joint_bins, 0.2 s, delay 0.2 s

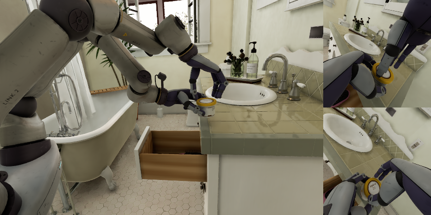R joints -31 52 71 -54 48 63, 672 2 336, 0 -3 -100, 100 -9 0, 55, tips 17 15 137, 26 86 138, 6 87 138, -15 87 133. L joints -25 49 101 36 -42 30, 667 0 285, 59 -65 -47, -75 -66 -4, 55, tips 16 -16 137, 26 -88 138, 5 -87 138, -11 -28 70. Camera 345 -586 527, 25 91 -33, 95 -29 -7

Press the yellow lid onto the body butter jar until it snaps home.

129 126 133 125 125 132 88 128 128 128 128 125 128 128 127 128 128 125 128 128 127 127 130 130 126 97 128 128 128 128 128 128 128 128 128 128 128 128
